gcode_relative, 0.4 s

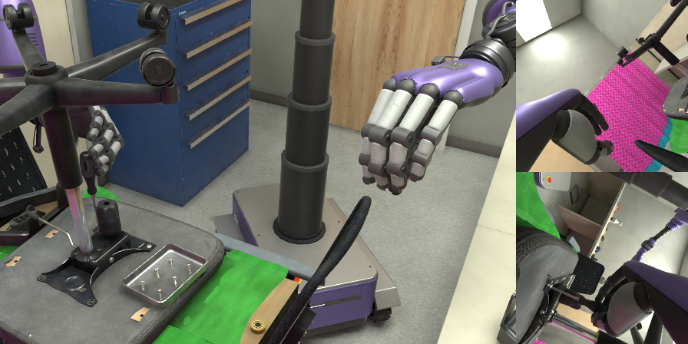R 426 -735 907, 98 -3 -19, 5 99 11, 26, tips 26 55 217, 36 106 219, 7 109 219, -22 104 212, -48 107 191. L 952 -256 1122, 31 -46 -83, -19 83 -53, 30, tips 26 -54 218, 37 -110 219, 7 -110 219, -22 -111 213, -48 -115 191. Camera 1647 -705 1605, -81 26 -52, 29 96 2

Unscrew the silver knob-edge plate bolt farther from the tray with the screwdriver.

T1 G91 G1 X3.4 Y5.9 Z3.8 A0.0 B0.6 C-13.4 S11.6
T2 G91 G1 X-0.1 Y0.0 Z0.0 A0.0 B0.0 C0.0 S29.9
